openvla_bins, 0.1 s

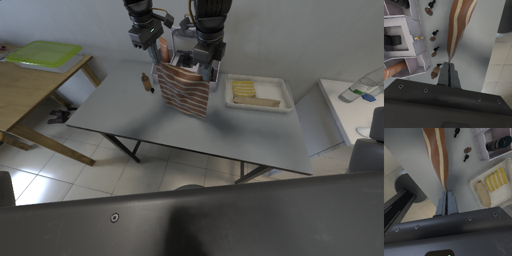R 52 -183 448, 5 44 89, 46 -81 37, 2. L -141 -269 503, 5 45 89, -46 80 -38, 3. Base. Head -5 58. Camera 555, 0 -53 -85

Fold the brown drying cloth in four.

128 125 131 130 130 127 0 128 125 131 128 129 128 0 128 128 128 128 128
